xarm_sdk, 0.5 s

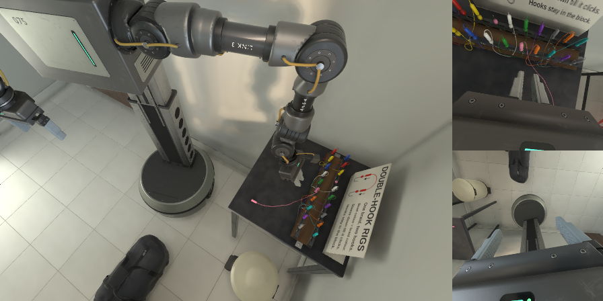R 313 -47 1188, 0 0 -100, 0 -100 0, 110. L 152 728 889, 16 48 -86, 95 -30 1, 18. Base. Camera 524 557 1689, -47 -15 -87, -25 97 -3
right.set_servo_cartesian([313.2, -47.2, 1188.3, 180.0, 0.0, -0.1])
right.set_gripper_position(850)
left.set_servo_cartesian([152.3, 727.9, 889.4, 179.5, -30.2, 72.9])
left.set_gripper_position(136)
base.move(0.0, 0.0, 0.0)

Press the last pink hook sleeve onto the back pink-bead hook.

right.set_servo_cartesian([313.2, -47.2, 1188.0, 180.0, 0.0, -0.1])
left.set_servo_cartesian([182.3, 669.5, 897.5, 179.5, -6.5, 73.3])
base.move(0.0, 0.1, 0.0)
